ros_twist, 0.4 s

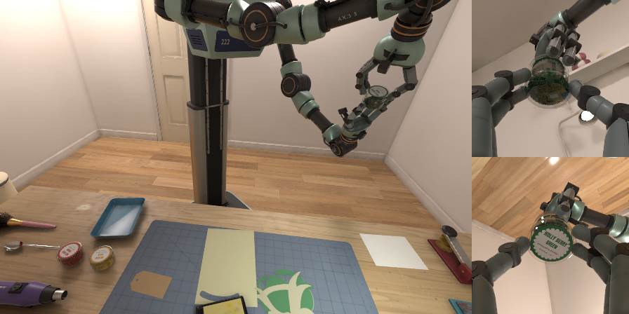R 618 59 415, -22 43 -87, -97 -20 15, 46, tips 0 -32 145, 12 32 146, -12 32 146. L 604 75 378, 33 -45 83, -35 -87 -34, 42, tips 0 29 144, 12 -29 146, -12 -31 146. Camera 828 -587 542, -66 55 -51, 62 78 4

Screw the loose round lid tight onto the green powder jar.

right_twist: {linear: {x: -0.001, y: 0.000, z: -0.002}, angular: {x: -0.06, y: 0.14, z: -0.27}}
right_gripper: {position: 0.032}
right_thumb: {thumb_x: 0.000, thumb_y: 0.000, thumb_z: 0.000}
right_index: {index_x: 0.000, index_y: 0.000, index_z: 0.000}
right_middle: {middle_x: 0.000, middle_y: 0.000, middle_z: 0.000}
left_twist: {linear: {x: 0.000, y: 0.000, z: 0.000}, angular: {x: 0.00, y: 0.00, z: 0.00}}
left_gripper: {position: 0.027}
left_thumb: {thumb_x: 0.000, thumb_y: 0.000, thumb_z: 0.000}
left_index: {index_x: 0.000, index_y: 0.000, index_z: 0.000}
left_middle: {middle_x: 0.000, middle_y: 0.000, middle_z: 0.000}
